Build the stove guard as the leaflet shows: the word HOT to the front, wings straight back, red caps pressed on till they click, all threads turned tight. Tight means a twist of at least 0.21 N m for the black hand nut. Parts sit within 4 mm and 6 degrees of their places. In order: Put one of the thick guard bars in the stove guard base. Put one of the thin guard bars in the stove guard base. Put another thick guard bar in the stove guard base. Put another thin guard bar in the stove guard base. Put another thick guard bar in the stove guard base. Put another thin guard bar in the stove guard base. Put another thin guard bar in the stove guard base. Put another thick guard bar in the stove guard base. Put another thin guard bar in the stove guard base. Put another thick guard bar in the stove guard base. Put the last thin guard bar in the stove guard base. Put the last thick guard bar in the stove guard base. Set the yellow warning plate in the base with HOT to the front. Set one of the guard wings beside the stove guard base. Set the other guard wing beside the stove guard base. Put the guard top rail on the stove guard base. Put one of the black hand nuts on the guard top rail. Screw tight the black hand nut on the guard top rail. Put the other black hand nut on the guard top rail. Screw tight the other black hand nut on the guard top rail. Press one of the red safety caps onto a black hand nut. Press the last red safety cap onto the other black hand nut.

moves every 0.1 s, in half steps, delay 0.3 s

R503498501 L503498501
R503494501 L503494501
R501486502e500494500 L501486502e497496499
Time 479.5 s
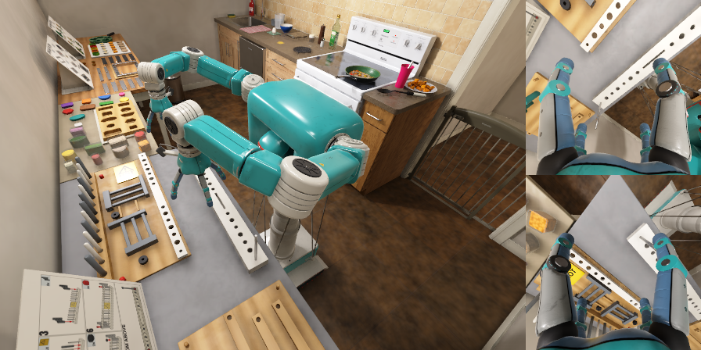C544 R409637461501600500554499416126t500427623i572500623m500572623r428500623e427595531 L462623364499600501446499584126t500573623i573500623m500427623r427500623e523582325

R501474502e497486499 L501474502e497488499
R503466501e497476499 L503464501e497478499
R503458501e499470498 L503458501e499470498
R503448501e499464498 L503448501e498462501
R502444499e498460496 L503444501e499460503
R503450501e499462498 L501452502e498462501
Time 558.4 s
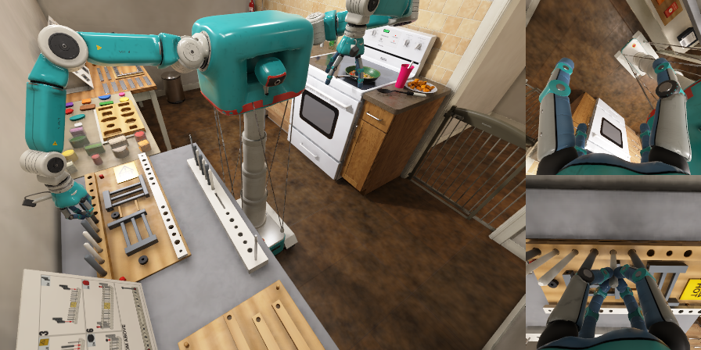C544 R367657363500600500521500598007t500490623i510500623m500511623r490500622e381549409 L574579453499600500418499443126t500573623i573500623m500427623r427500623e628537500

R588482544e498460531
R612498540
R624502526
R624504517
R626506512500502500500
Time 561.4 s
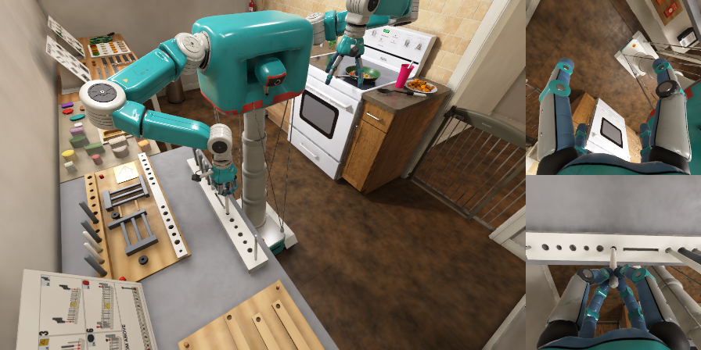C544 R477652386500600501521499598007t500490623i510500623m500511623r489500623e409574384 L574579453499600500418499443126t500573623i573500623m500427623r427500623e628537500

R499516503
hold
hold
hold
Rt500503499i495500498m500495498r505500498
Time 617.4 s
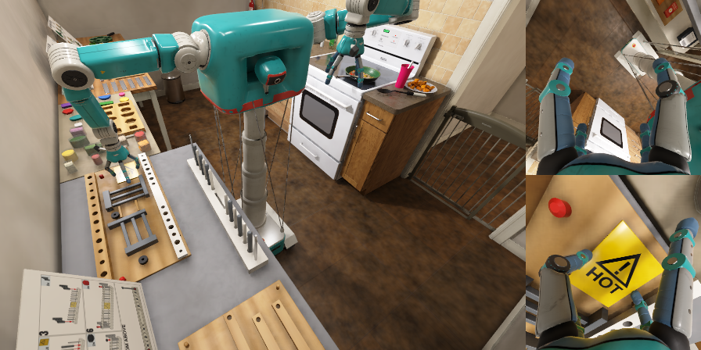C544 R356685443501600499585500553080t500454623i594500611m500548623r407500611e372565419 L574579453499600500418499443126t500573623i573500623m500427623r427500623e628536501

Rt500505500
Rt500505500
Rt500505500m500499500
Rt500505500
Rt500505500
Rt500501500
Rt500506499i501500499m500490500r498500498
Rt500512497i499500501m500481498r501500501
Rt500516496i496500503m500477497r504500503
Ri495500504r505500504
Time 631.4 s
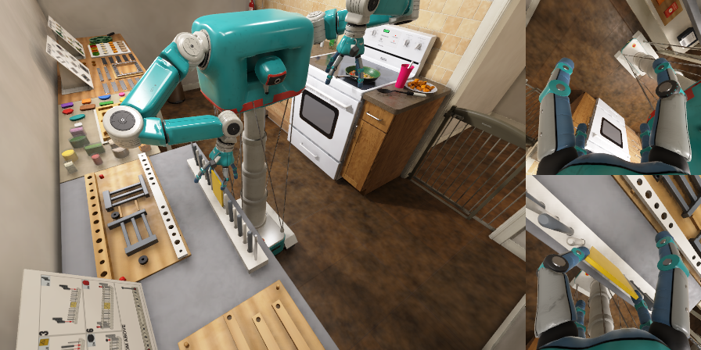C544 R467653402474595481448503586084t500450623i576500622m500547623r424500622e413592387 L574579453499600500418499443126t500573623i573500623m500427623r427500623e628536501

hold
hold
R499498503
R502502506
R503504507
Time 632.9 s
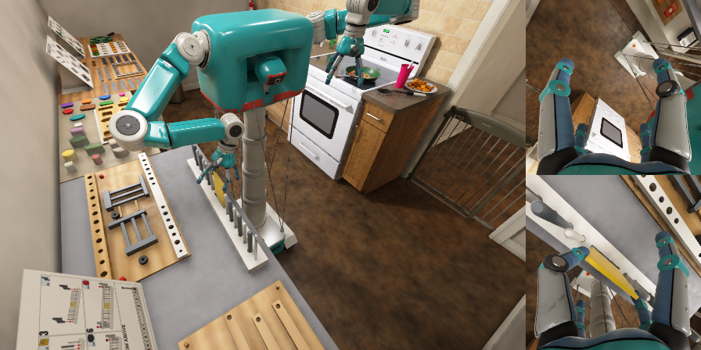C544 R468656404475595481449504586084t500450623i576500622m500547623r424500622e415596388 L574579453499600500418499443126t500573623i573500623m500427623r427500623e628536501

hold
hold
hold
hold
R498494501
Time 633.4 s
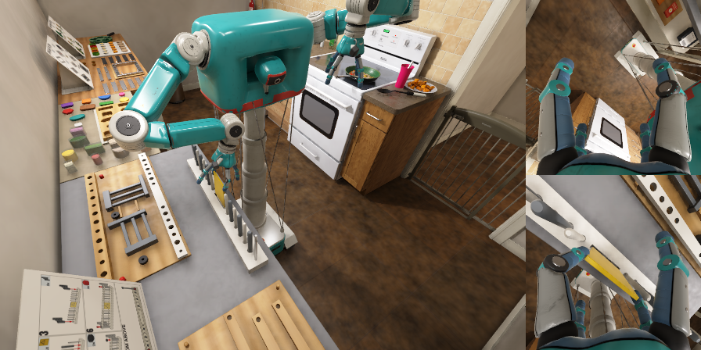C544 R468657404475595481449504586084t500450623i576500622m500547623r424500622e415596388 L574579453499600500418499443126t500573623i573500623m500427623r427500623e628536501

R498490501e505486491
R499488503e508480488
R499488503e505484491
R499492503e503492497
hold
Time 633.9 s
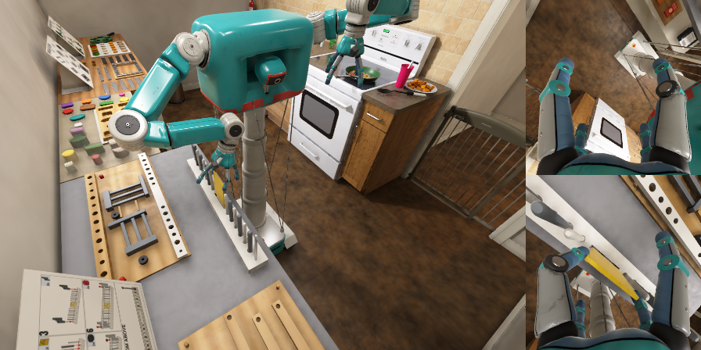C544 R468656404475595481449504586084t500450623i576500622m500547623r424500622e415594387 L574579453499600500418499443126t500573623i573500623m500427623r427500623e628536501

hold
hold
R500496500
hold
hold
hold
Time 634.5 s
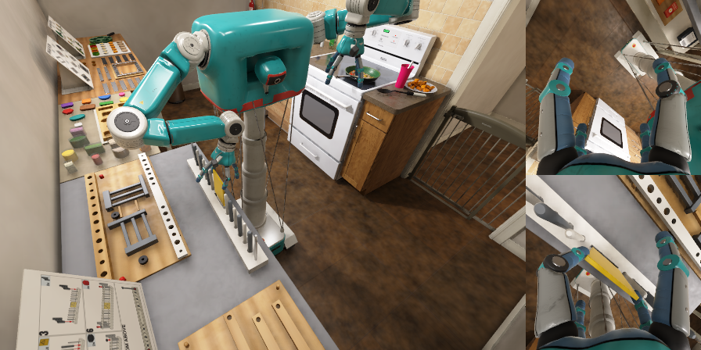C544 R468655404475595481449504586084t500450623i576500622m500547623r424500622e416592386 L574579453499600500418499443126t500573623i573500623m500427623r427500623e628536501

R498500501
R496504502
R496506502
R497506503
R499508503
R498508501
R498506501
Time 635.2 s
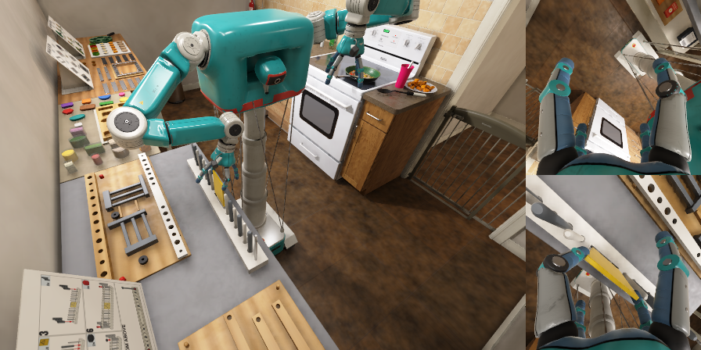C544 R467656404475595481449504586084t500450623i576500622m500547623r424500622e415592386 L574579453499600500418499443126t500573623i573500623m500427623r427500623e628536501

R499508503
R499496503
hold
R498496501
hold
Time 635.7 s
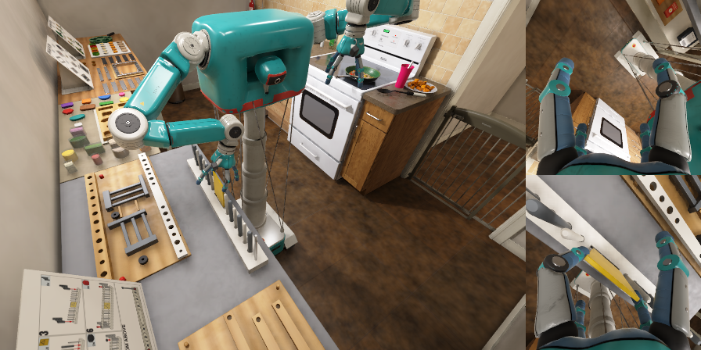C544 R468657404475595481449504586084t500449623i576500622m500547623r424500622e415594387 L574579453499600500418499443126t500573623i573500623m500427623r427500623e628536501

hold
hold
R499494503
R501490502
R501488502
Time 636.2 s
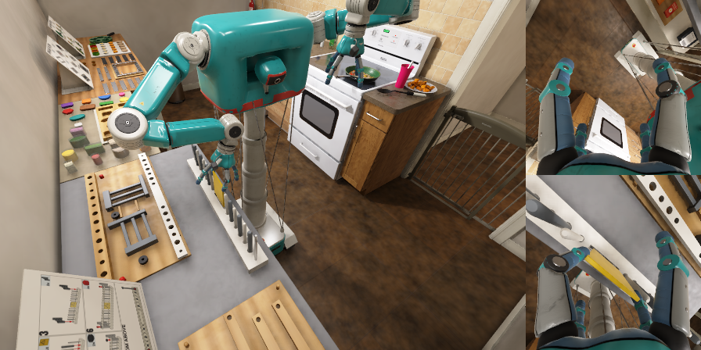C544 R467657404475595481449504586083t500450623i576500622m500547623r424500622e415593387 L574579453499600500418499443126t500573623i573500623m500427623r427500623e628536501

R501490502498498501500
hold
R500496500500500500500
R498496501
hold
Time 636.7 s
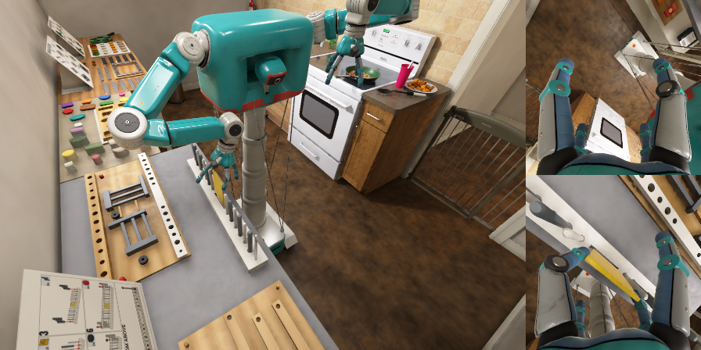C544 R467656404474595480449504586082t500450624i576500622m500546623r424500622e415593386 L574579453499600500418499443126t500573623i573500623m500427623r427500623e628536501

hold
hold
hold
R499498503
R500500504497500499500
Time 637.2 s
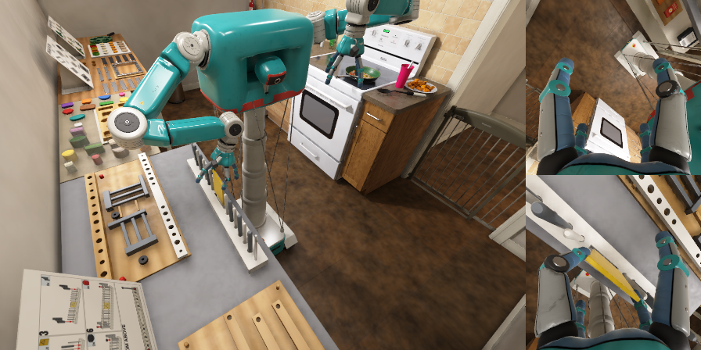C544 R467655404474595480449504586082t500451624i576500622m500546623r424500622e415593386 L574579453499600500418499443126t500573623i573500623m500427623r427500623e628536501

R499504507
R498506505497498499500
R497506503
R499506503499500498500
R501506502
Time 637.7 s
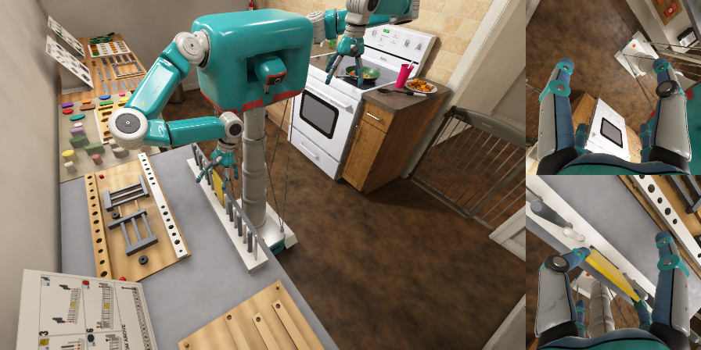C544 R467656404475595479449505586081t500451624i576500622m500545623r424500622e415593387 L574579453499600500418499443126t500573623i573500623m500427623r427500623e628536501

R501506502
R498498501
hold
hold
hold
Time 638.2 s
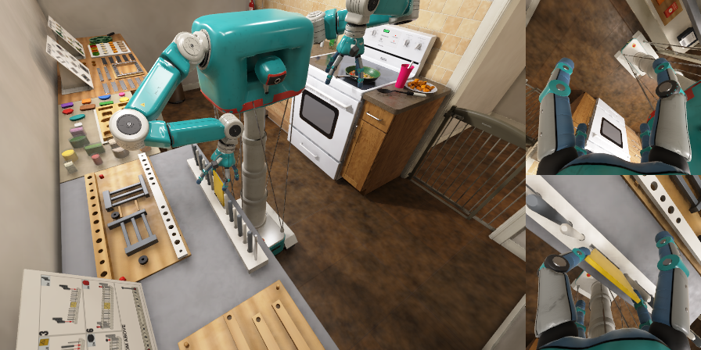C544 R468658405476595479448506585081t500451624i576500622m500546623r424500622e415594387 L574579453499600500418499443126t500573623i573500623m500427623r427500623e628536501

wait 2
R498498501
R498494501
R498490501
R498488501
R498488501
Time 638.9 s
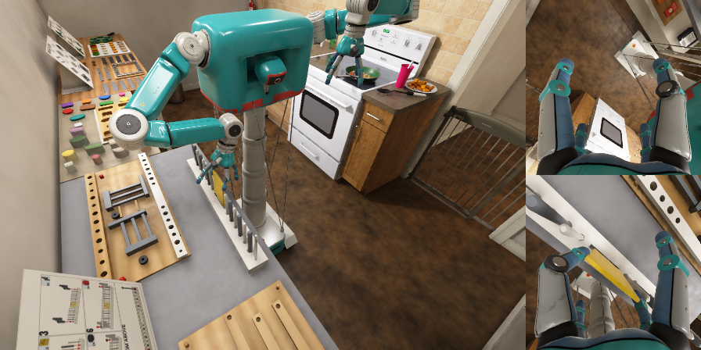C544 R467658405476595479448506585084t500450624i576500622m500547623r424500622e415594387 L574579453499600500418499443126t500573623i573500623m500427623r427500623e628536501

hold
hold
hold
hold
hold
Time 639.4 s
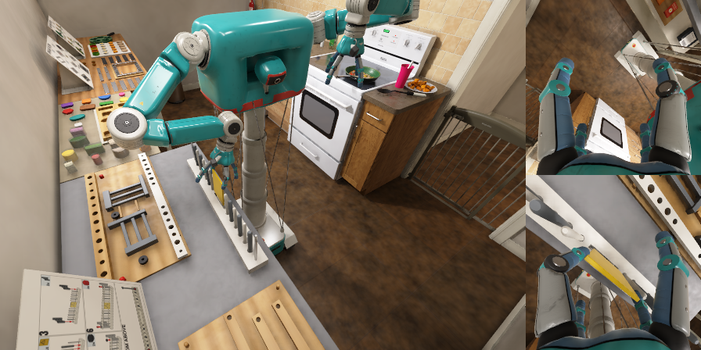C544 R467656405476595479448506585084t500450624i576500622m500547623r424500622e415593387 L574579453499600500418499443126t500573623i573500623m500427623r427500623e628536501

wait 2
R499498503
R497502503
R497506503497500499500
R496506502
R498506501
R500506500
R499506503
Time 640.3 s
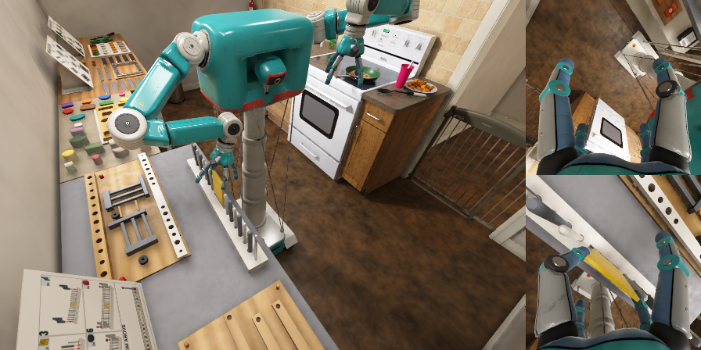C544 R467657405476595478448507585084t500450624i576500622m500547623r424500622e414594387 L574579453499600500418499443126t500573623i573500623m500427623r427500623e628536501

R498498501
R498496501
hold
hold
hold
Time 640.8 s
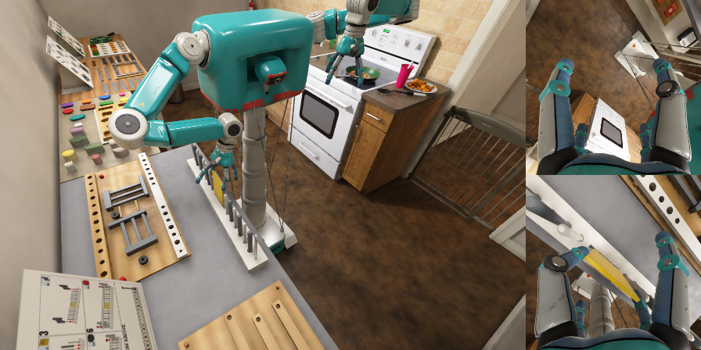C544 R467657405476595478448507585084t500449624i576500622m500547623r424500622e414594387 L574579453499600500418499443126t500573623i573500623m500427623r427500623e628536501

hold
R498494501
R499490503
R499488503
R500488500
R500492500
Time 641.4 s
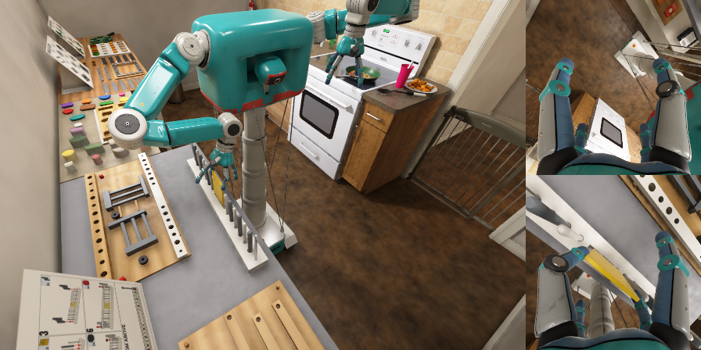C544 R466657405476595478448507585084t500449624i576500622m500547623r424500622e414594387 L574579453499600500418499443126t500573623i573500623m500427623r427500623e628536501

hold
hold
hold
hold
hold
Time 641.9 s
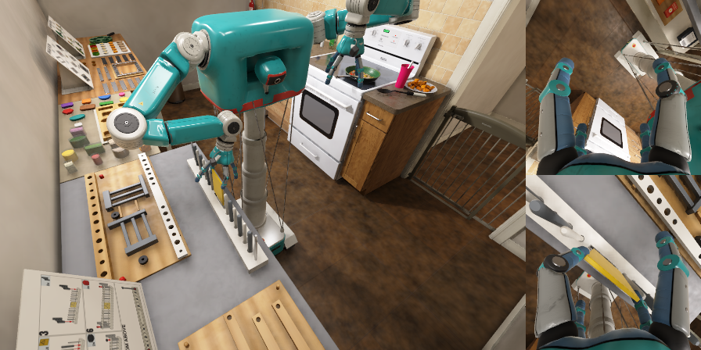C544 R467656405476594477448507585084t500449624i576500622m500547623r424500622e414593387 L574579453499600500418499443126t500573623i573500623m500427623r427500623e628536501

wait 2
R500502500
R500506500
R501508502
R501508502500498500500
R500508500
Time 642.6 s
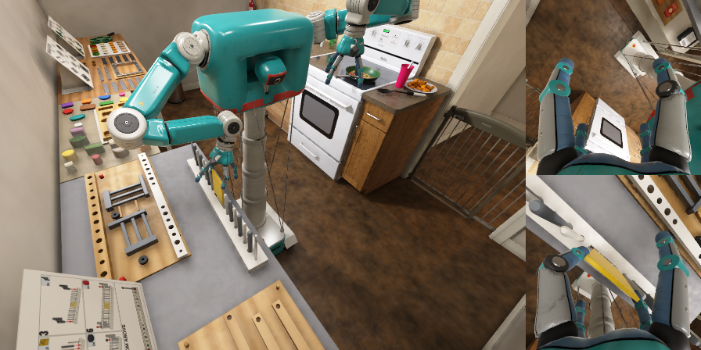C544 R467656405476594478448507585084t500449624i576500622m500547623r424500622e414594387 L574579453499600500418499443126t500573623i573500623m500427623r427500623e628536501

R498508501
R499496503
R497494503
hold
hold
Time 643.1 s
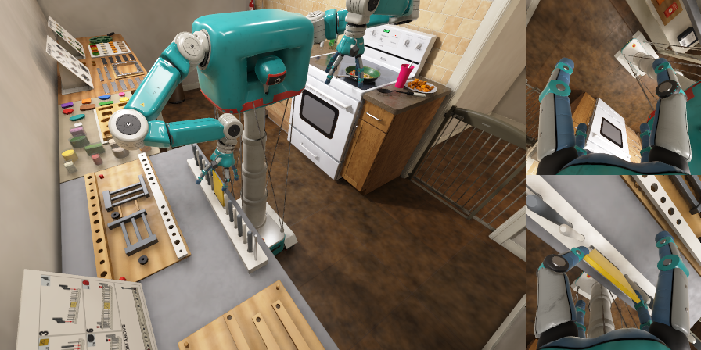C544 R467658404476594477447507585084t500449623i576500622m500547623r424500622e415595388 L575579453499600500418499443126t500573623i573500623m500427623r427500623e628536501

hold
hold
R498492501502502499500
R500490500503502501500
R500492500
hold
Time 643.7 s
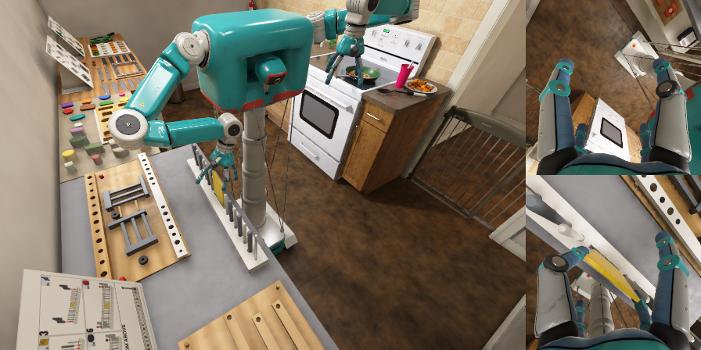C544 R467658405476595478448507585084t500449623i576500622m500547623r424500622e414594388 L574579453499600500418499443126t500573623i573500623m500427623r427500623e628536501

hold
hold
hold
hold
hold
